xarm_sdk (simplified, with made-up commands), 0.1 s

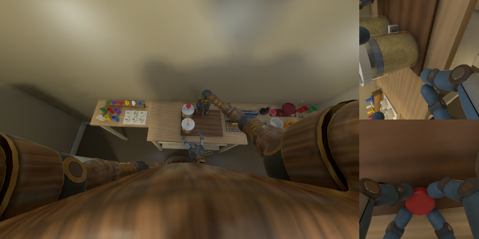R 640 -270 45, 0 0 -100, 86 51 0, 38, tips 0 -27 179, 29 0 178, 0 32 179, -29 0 179. L 309 -135 106, 76 11 -64, -34 -77 -54, 97, tips 0 17 179, 100 0 179, 0 -100 179, -17 0 179. Camera 95 -7 1130, 40 -3 -92, -8 -100 0
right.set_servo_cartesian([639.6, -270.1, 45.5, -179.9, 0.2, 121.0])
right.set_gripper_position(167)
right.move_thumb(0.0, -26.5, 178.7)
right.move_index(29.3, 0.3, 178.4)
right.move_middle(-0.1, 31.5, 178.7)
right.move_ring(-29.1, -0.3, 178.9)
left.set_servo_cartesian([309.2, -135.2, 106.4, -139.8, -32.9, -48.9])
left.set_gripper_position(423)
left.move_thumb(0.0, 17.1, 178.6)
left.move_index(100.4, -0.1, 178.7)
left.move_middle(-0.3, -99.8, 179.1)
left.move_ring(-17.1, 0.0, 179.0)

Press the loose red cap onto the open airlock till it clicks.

right.set_servo_cartesian([619.2, -264.3, 86.3, -179.8, 0.0, 120.9])
right.set_gripper_position(104)
right.move_thumb(0.0, -18.4, 175.0)
right.move_index(18.2, 0.0, 173.3)
right.move_middle(-0.6, 19.1, 173.5)
right.move_ring(-17.1, -0.2, 173.8)
left.set_servo_cartesian([308.8, -135.3, 106.5, -139.7, -32.9, -48.9])
left.set_gripper_position(422)
left.move_thumb(0.0, 17.0, 178.5)
left.move_index(100.5, 0.4, 178.7)
left.move_middle(0.0, -100.6, 178.5)
left.move_ring(-17.0, 0.0, 179.1)
